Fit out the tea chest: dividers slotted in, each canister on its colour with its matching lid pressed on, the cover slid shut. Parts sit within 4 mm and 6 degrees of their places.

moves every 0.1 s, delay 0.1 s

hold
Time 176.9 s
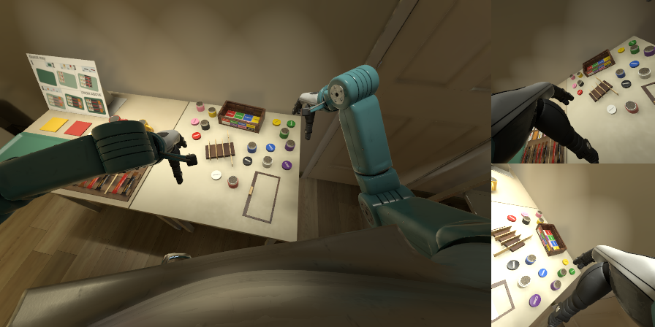C556 R548602357500600500485500599096t515488623i521606624m504606625e582596283 L456600319500600500514500401096t515512623i524395624m506394625e390565275 E491557

hold
Li501500500
Li502500500m501500500
Lm502500500
Li502500500
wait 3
R502501500 L498500501i500502501
R511505497500497500500 L486502507500503500500t500495501i500509501m500506500
R522511494500495500500 L472504514500507500500t500489501i500514501m500512500
R532516491500493500500 L459506519501510500500t500488501i500512500m500512500
R538518489500491500500 L452507522501512500500t500487500i500510499m500512500
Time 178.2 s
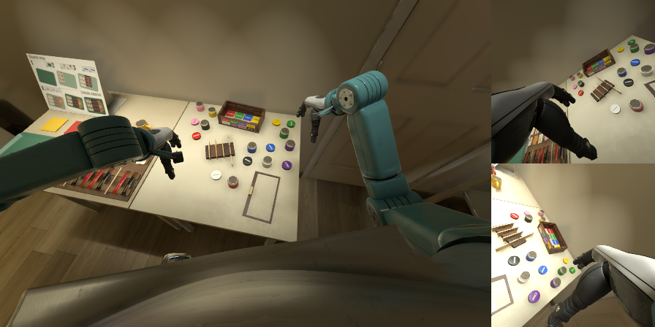C556 R556606354500600500479500598096t515488623i521606624m504606625e588597277 L446601324500600500506500400082t515502624i524408626m506404625e382562267 E491557

R541520488500490500500 L448508524501512500500t500488500i500511500m500512500
R542520489500491500500 L447508524501513500500t500488500i500512500m500512500
R542520489500491500500 L446509520501514499500t500487500i500513500m500512500
R540520489500491500500 L445510515500516499500t500489500i500512500m500512500
R536518490500492500500 L444511509501517500500t500490500i500512500m500512500
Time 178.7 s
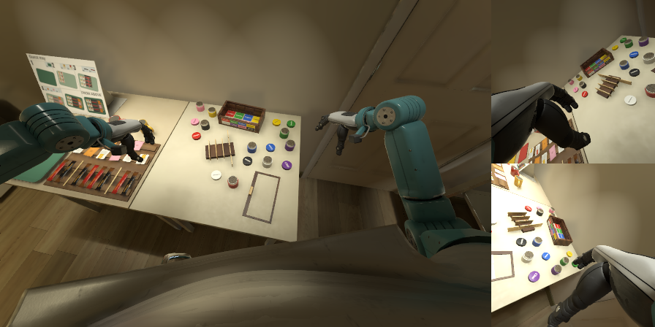C556 R577616348500600500463500593096t515488623i521606624m504606625e602595262 L419606335501600500481500402046t515484624i524425625m506422625e372554252 E491557

R529514492500493500500 L444511505501519500500t500491500i500512500m500512500
R516508496 L445512499501519500500t500491500i500508500m500512500
R506503499 L447512495502520500500t500490500i500505500m500505500
L450513491502520500500t500491500i500504500m500505500
L452512489501520500500t500497499i500504499m500503499
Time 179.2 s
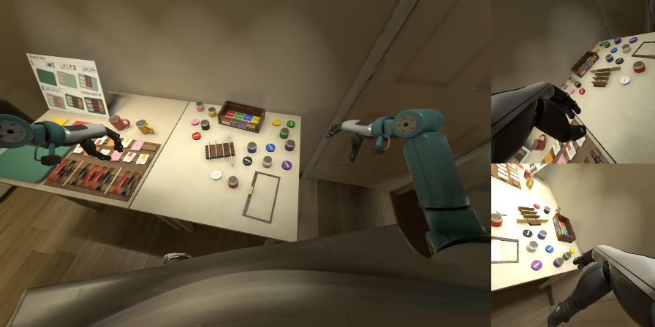C556 R585620346500600500457500590096t515488623i521606624m504606625e606594258 L391612335501600502449503414019t515471625i524438626m506436625e369551244 E491557

L455512486501520500500t501487496i499509498m500510497
L457512483501521499500t500499500i500501500m500501500
L460513477501521499500t501490498i499504499m500503499e503504509
L463513471500520500500t499505502i500496501m500497502e503503508
Re497502501 L467512465500520501500t499503501
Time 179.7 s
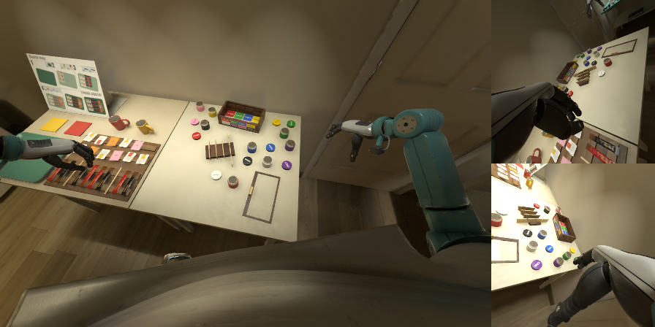C556 R585620346500600500457500590096t515488623i521606624m504606625e606594258 L368619324504600503422505437006t516463623i523443624m506441624e370554247 E491557

L472513458500520500500
L478512452500519500500
R500499500 L483511449500518500500
L488510453500516500500
L492508462500512500500
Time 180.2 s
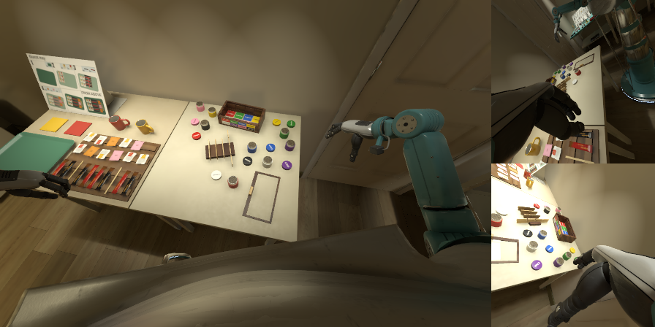C556 R585620346500600500457500590096t515488623i521606624m504606625e605594258 L357624301505600503406506466013t515467624i523440625m506439626e369555242 E491557

L495504479499507500500
L498501493
hold
hold
hold
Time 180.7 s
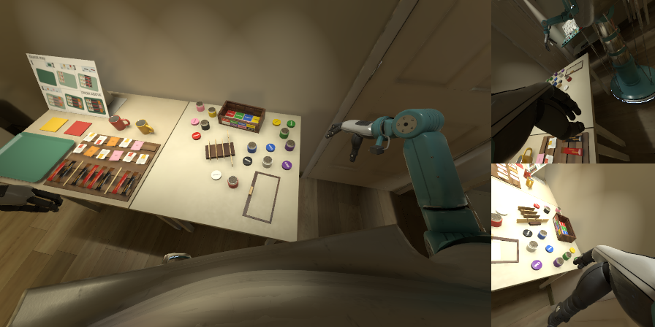C556 R585620346500600500457500590096t515488623i521606624m504606625e605594258 L356625295506600502404506472013t515467624i523440625m506439626e369555240 E491557

B499497500
B496489499
B492478497
L503498499 B487466496
B483456495
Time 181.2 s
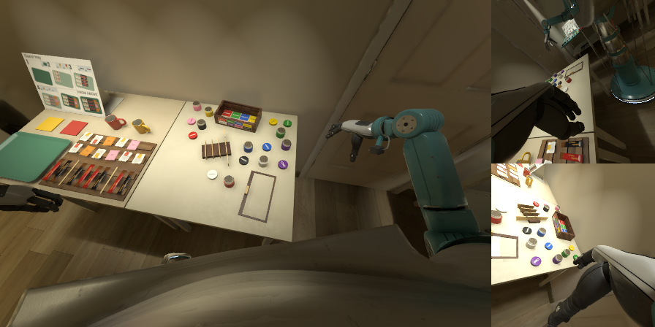C556 R586620346500600500457500590096t515488623i521606624m504606625e606594258 L356626295506600501404506472013t515467624i523440625m506439626e369555240 E491557

B480448494
B479443493
B478441493
B478442493
B479444494
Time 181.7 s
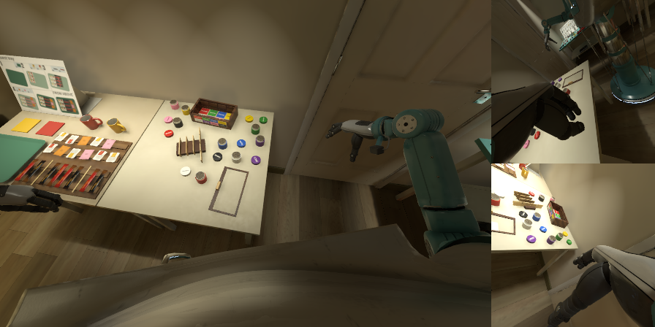C556 R585620346500600500457500590096t515488623i521606624m504606625e602594259 L356625295506600501404506471013t515467624i523440625m506439626e365554240 E491557

B481449494
B484457495
B487467496
B491478497
B496489499
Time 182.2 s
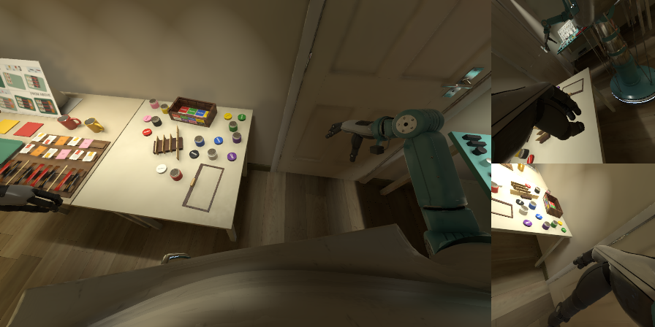C556 R585620346499600500457500590096t515488623i521606624m504606625e605594258 L356625295505600501404505471013t515467624i523440625m506439626e368554240 E491557

B502493499
B509486498
B516473496
B521460495
B525452493
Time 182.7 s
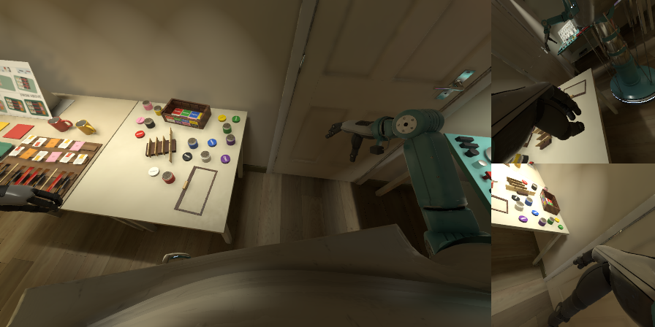C556 R585620346500600500457500590096t515488623i521606624m504606625e606594258 L356626295506600502404506471013t515467624i523440625m506439626e369555240 E491557

B527448493
B527449493
B524454494
B520463494
B514475496
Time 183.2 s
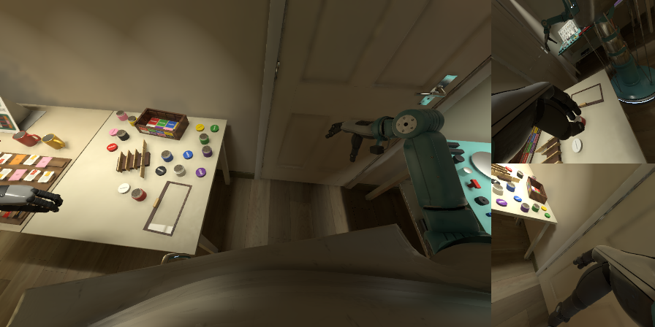C556 R585620346499600500457500590096t515488623i521606624m504606625e604594258 L356625295505600501404505471013t515467624i523440625m506439626e368554239 E491557

B507488498
B505497499
B512499499
B524496498
B536492496
